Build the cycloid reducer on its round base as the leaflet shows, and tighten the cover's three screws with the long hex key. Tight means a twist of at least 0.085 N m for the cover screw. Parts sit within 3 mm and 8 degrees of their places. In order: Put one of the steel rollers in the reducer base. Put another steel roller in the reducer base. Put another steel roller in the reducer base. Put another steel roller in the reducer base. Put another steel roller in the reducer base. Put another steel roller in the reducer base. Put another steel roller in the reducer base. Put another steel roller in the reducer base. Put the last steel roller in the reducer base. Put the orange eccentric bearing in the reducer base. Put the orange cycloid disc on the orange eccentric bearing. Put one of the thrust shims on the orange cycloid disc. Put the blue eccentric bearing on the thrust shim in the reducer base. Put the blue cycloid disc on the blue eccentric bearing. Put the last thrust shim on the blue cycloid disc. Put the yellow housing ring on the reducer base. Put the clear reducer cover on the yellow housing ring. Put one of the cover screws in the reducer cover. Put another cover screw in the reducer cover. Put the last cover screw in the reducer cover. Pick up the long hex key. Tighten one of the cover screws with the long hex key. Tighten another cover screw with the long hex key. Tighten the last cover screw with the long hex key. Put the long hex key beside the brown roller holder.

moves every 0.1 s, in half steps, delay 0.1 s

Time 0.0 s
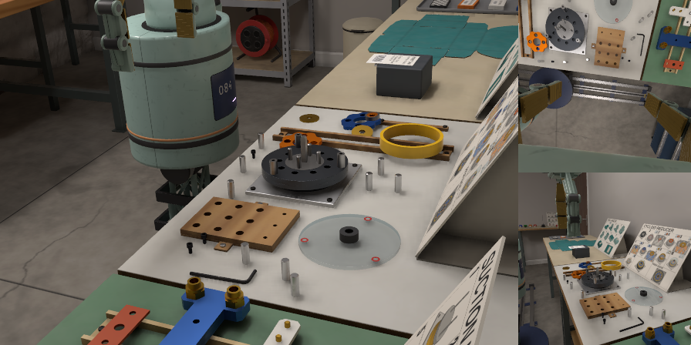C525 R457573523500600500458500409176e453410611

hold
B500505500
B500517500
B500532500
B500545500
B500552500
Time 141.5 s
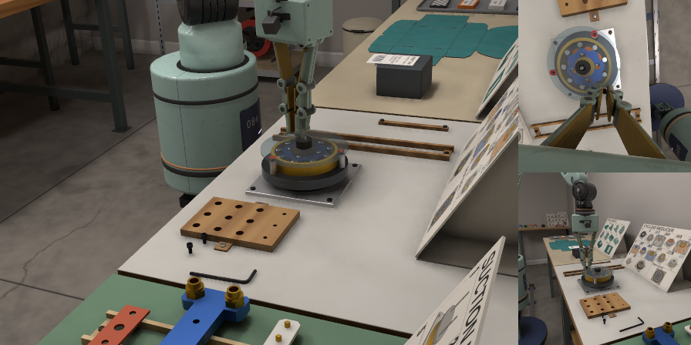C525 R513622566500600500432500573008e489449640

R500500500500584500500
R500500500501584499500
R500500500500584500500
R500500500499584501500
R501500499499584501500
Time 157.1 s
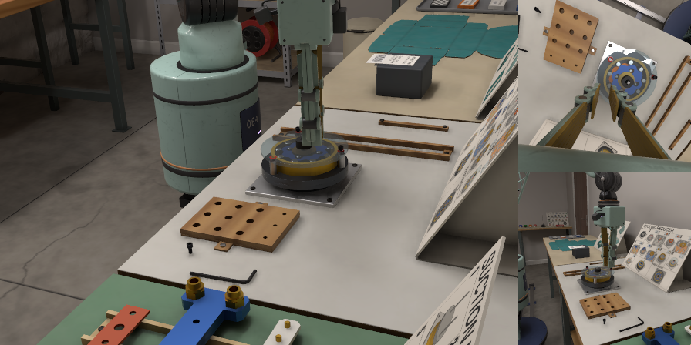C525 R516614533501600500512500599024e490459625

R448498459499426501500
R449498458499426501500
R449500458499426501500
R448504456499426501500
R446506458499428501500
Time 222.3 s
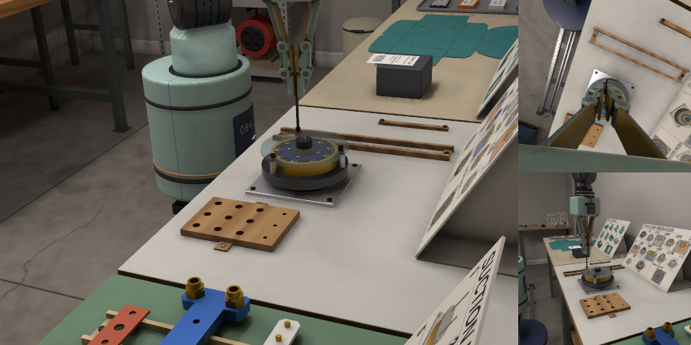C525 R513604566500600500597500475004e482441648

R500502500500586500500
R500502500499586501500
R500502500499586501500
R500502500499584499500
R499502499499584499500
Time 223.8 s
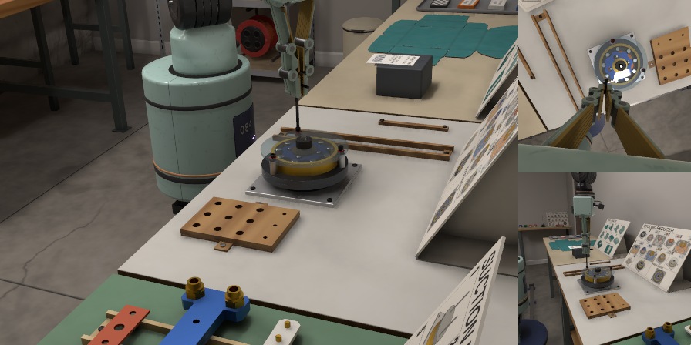C525 R513604566500600500417500445004e482441648

R500502500500584500500
R500502500500584500500
R500502500500584500500
R500502500500586500500
R500502500500586500500
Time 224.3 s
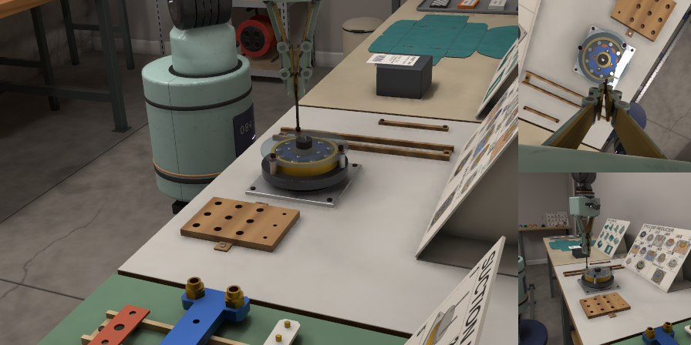C525 R513604566500600500402500518004e481441648

R500502500500584500500
R500502500500584500500
R500502500500584500500
R500502500500584500500
R500502500500584500500
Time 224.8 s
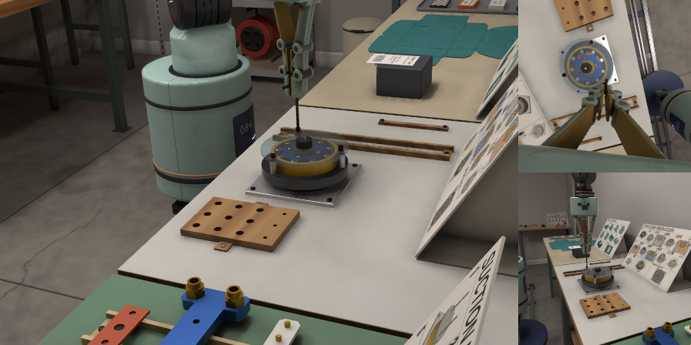C525 R513604566500600500442500581004e482441648

R500502500500584500500
R500502500500584500500
R500502500500586500500
R500502500500586500500
R500502500500584500500
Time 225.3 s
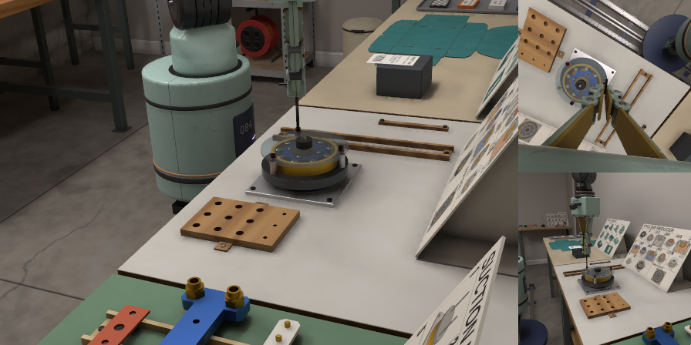C525 R513604566500600500515500599004e482441648

R500502500500584500500
R500502500500584500500
R500502500500584500500
R500502500500574500500
R500502500500544500500
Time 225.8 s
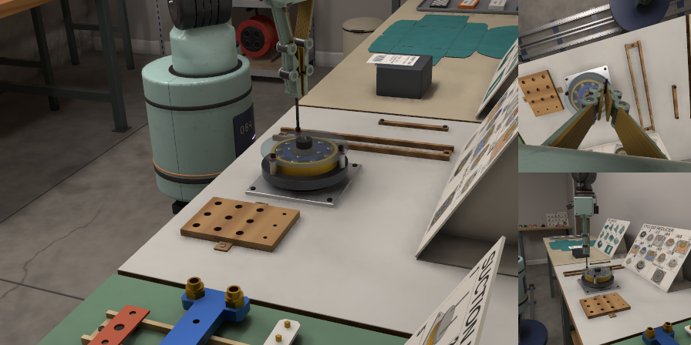C525 R513604566500600500579500562004e482441648

hold
hold
R500496500
R500490500500498500500
R500488500500488500500
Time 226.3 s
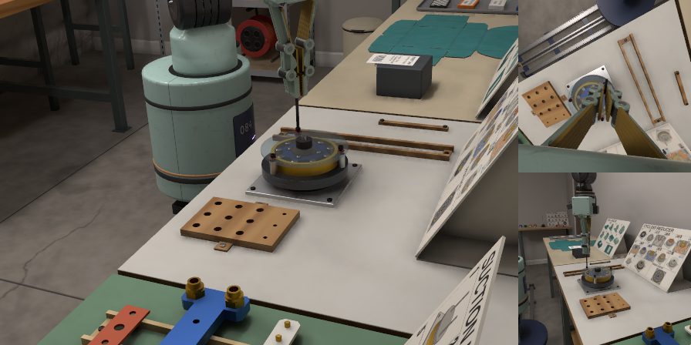C525 R513604566500600500586500551004e481441648

R500490500500472500500
R500494500500448500500
R500498500500428500500
R500500500500418500500
R500500500500414500500
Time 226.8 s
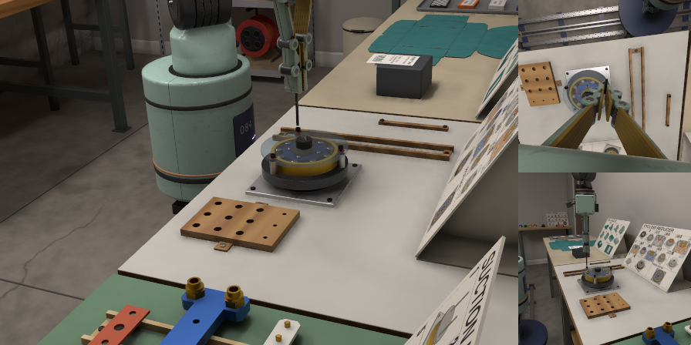C525 R513602566500600500558500582004e481440649

R500500500500414500500
R500500500500416500500
R500500500500416500500
R500498500500414500500
R500500500500414500500
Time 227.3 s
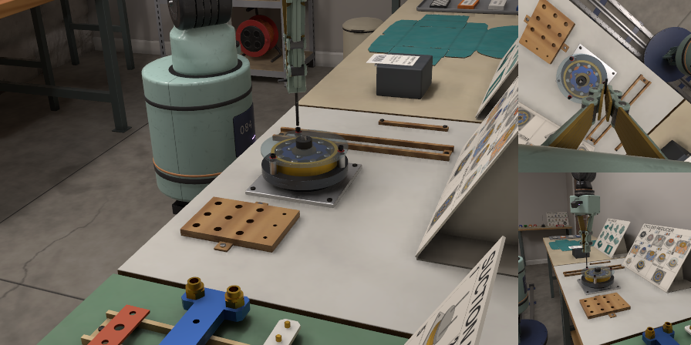C525 R513602566500600500484500599004e481440650

R500500500500414500500
R500500500500416500500
R500500500500416500500
R500500500501414501500
R500500500501414501500
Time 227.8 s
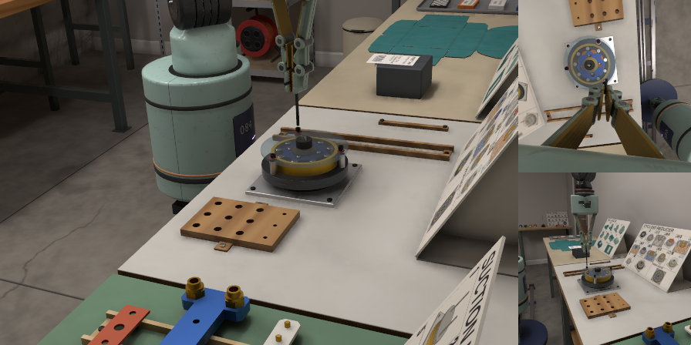C525 R513602566500600500420500560004e481440650

R500500500500414500500
R500500500500414500500
R500500500500414500500
R500500500500414500500
R499500499500416500500
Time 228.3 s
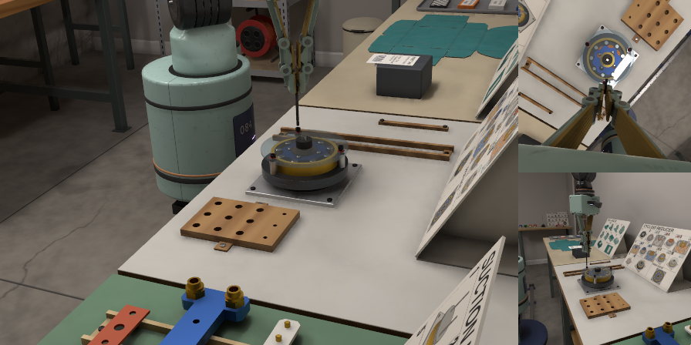C525 R513602566500600500401500486004e481440650

R499500499500416500500
R500500500500414500500
R500500500500414500500
R500500500500414500500
R500500500500416500500
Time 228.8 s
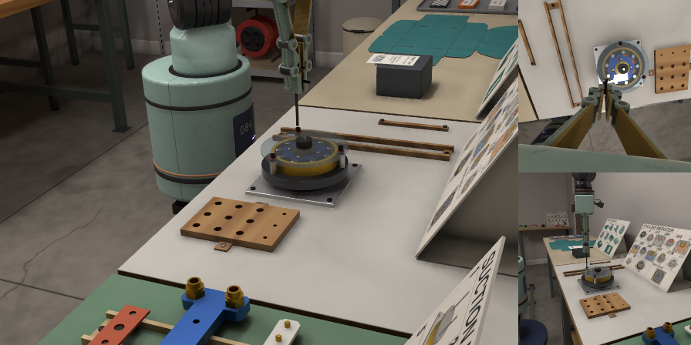C525 R513602566500600500439500421004e481440649

R500500500500416500500
R500500500500414500500
R500500500500414500500
R500500500500414500500
R500498500500414500500
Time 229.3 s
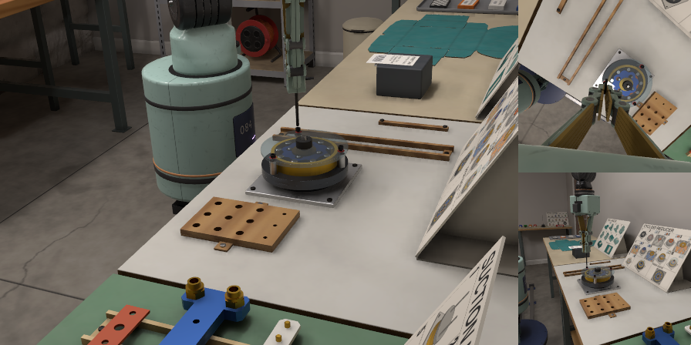C525 R513602566500600500512500401004e481440649

R500498500500416500500
R500500500500414500500
R501500499500414500500
R500500500500414500500
R500500500500432500500
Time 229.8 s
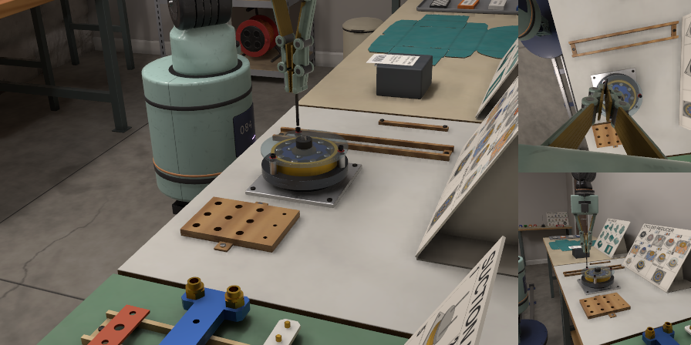C525 R513602566500600500579500438004e481440649

R500504500500462500500
R500506500
R500508500
R500508500
R500508500
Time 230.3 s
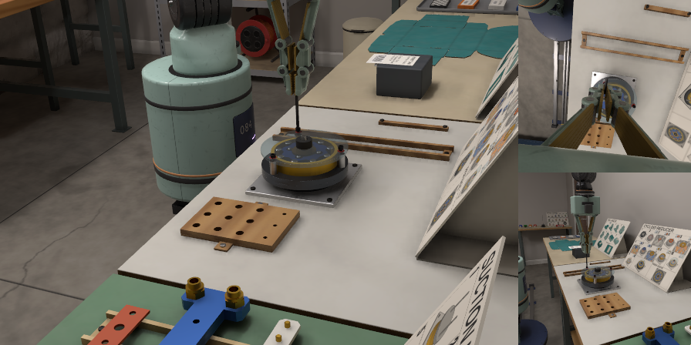C525 R513603566500600500591500459004e481441649

R500506500
R500504500
hold
hold
R500502500500532500500
R500502500500566500500
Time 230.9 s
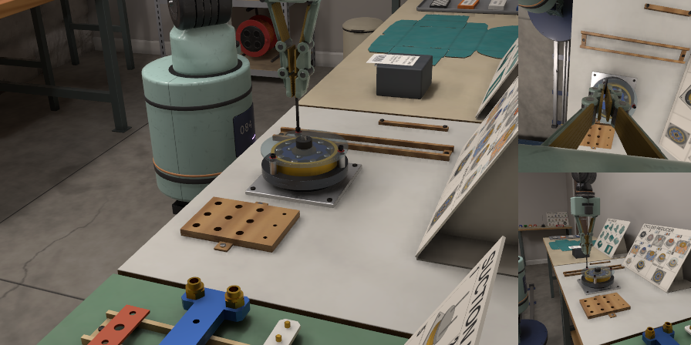C525 R513604566500600500591500459004e482441648

R500502500500584500500
R499502501500586500500
R499502501500584500500
R500502500500584500500
R500502500500586500500
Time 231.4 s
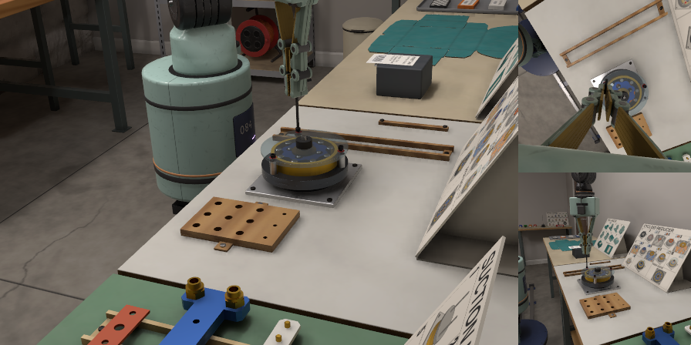C525 R513604566500600500545500410004e481441648

R500502500500584500500
R500502500500584500500
R500502500500584500500
R500502500500584500500
R500502500500584500500
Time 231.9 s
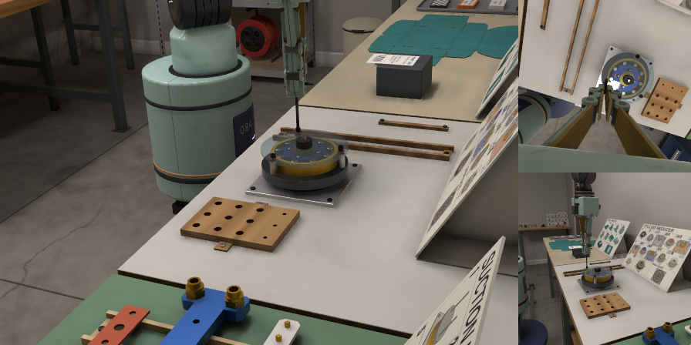C525 R513604566500600500469500405004e481441648

R500502500500584500500
R500502500500584500500
R500502500500584500500
R500502500500584500500
R500502500500584500500
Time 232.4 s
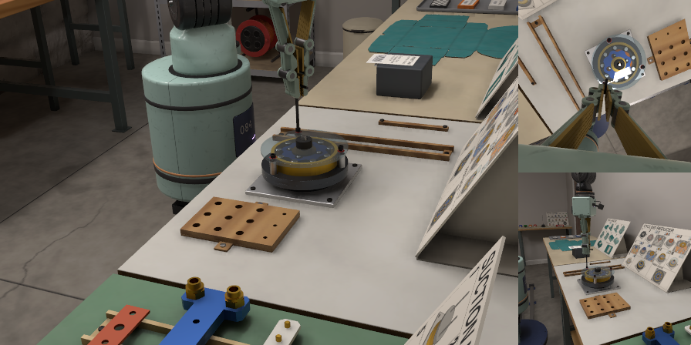C525 R513604566500600500412500452004e481441648

R500502500500584500500
R500502500500584500500
R500502500500584500500
R500502500500584500500
R499502501500584500500
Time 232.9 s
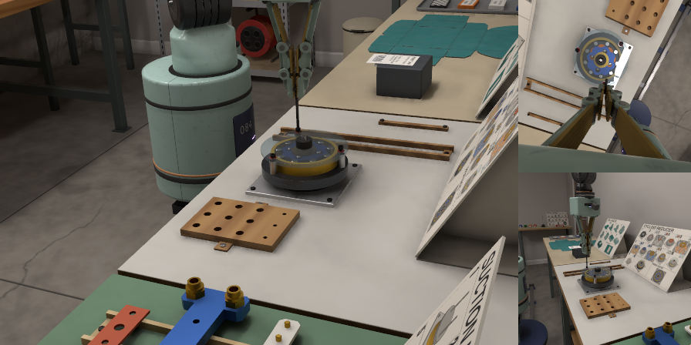C525 R513604566500600500404500526004e482441648

R500502500500584500500
R500502500500584500500
R500502500500584500500
R500502500500584500500
R500502500500584500500
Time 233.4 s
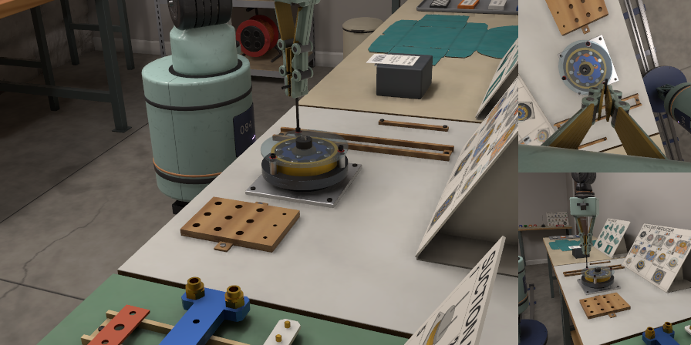C525 R513604566500600500448500586004e482441648

R500502500500584500500
R500502500500584500500
R500502500500584500500
R500502500500584500500
R500502500500584500500
